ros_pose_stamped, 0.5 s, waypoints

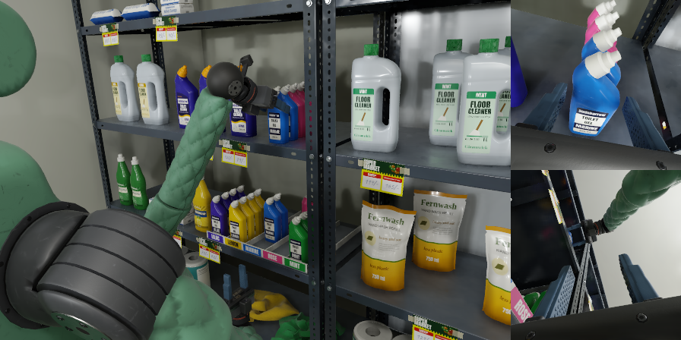R 713 -46 -2, 0 0 100, -97 26 0, 55. L 828 -146 468, 87 -23 -44, -26 -97 0, 68. Base. Camera -236 -583 642, 86 41 -29, 41 -91 -6
right_pose: {position: {x: 0.7128, y: -0.0463, z: -0.0015}, orientation: {x: 0.001, y: -0.001, z: 0.610, w: 0.793}}
right_gripper: {position: 0.0552}
left_pose: {position: {x: 0.8275, y: -0.1464, z: 0.4679}, orientation: {x: 0.842, y: -0.113, z: 0.524, w: 0.069}}
left_gripper: {position: 0.0685}
base: {forward: 0.0000, left: 0.0000, turn_left: 0.000}

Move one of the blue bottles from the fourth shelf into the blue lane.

right_pose: {position: {x: 0.7126, y: -0.0461, z: -0.0013}, orientation: {x: 0.001, y: -0.001, z: 0.609, w: 0.793}}
left_pose: {position: {x: 0.8512, y: -0.1515, z: 0.4662}, orientation: {x: 0.841, y: -0.112, z: 0.525, w: 0.069}}
base: {forward: -0.0001, left: 0.0000, turn_left: 0.000}
